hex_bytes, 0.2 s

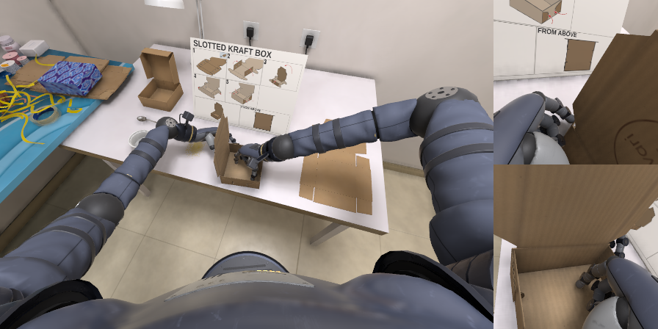R -9 615 362, -19 97 -15, -65 0 76, 53, tips 16 -1 124, 16 91 126, 7 43 73, -10 40 65, -21 39 58. L -68 591 430, 68 56 -48, -47 -17 -87, 52, tips 15 -1 125, 15 -93 125, 6 -43 74, -10 -41 66, -21 -39 60. Base. Head -5 58. Camera 1345, 0 85 53, 100 0 0

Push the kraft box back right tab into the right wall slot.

8008008008008008006FC80080080080080080080080080080080080080080080081484883A7CF7F2821766800800800800800800800800800800800800800800800800800800800800
